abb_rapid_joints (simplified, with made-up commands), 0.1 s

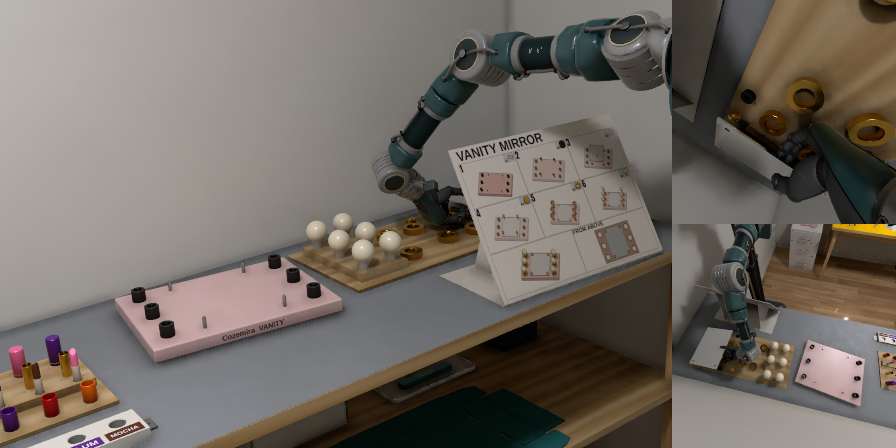R joints 46 86 -118 53 103 -75 -35, -25 -688 65, -100 0 -1, 1 0 -100, 17, tips 15 31 125, 24 63 125, 7 63 126, -10 40 66, -21 39 60. Torso joints 750. Base. Camera 1257 721 677, -52 -79 -32, -82 57 -7
MoveAbsJ [46.0,86.2,-118.0,52.7,102.8,-74.7,-35.1], v10, fine, tool0;
g_MoveTo 17.3;
Set_thumb [15.1,30.7,124.5];
Set_index [23.8,62.9,125.4];
Set_middle [6.7,63.0,125.8];
Set_ring [-9.8,40.0,66.2];
Set_little [-21.4,39.1,59.6];
Set_torso [750.4];
Set_base [0.0,0.0,0.0];

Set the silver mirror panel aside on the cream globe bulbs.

MoveAbsJ [46.0,85.7,-118.1,52.3,102.5,-75.2,-34.8], v20, fine, tool0;
g_MoveTo 17.1;
Set_thumb [15.2,30.6,124.5];
Set_index [23.8,62.4,125.2];
Set_middle [6.9,63.0,125.9];
Set_ring [-9.9,39.9,66.1];
Set_little [-21.1,39.0,59.0];
Set_base [0.1,-0.1,0.0];
